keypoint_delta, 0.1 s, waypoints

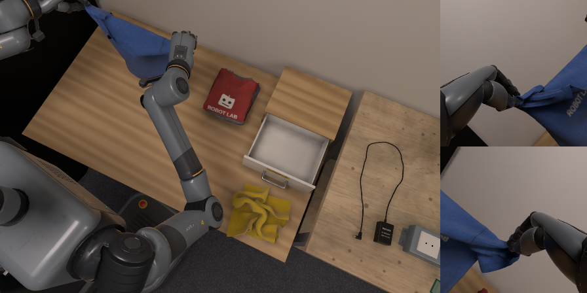R -110 792 570, 8 81 58, 12 -59 80, 0, tips 14 41 124, 24 48 124, 6 54 126, -13 48 121. L -425 773 712, 41 81 41, -57 58 -58, 0, tips 15 -39 124, 24 -53 126, 6 -55 126, -13 -48 121. Base. Camera 1196, 0 95 30, 100 0 0

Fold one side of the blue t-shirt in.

R519461508501501501503495507t507531485i498484492m500489494r499501500 L507463517506495506506493506t506467485i498521491m500512494r500499500 B500500500
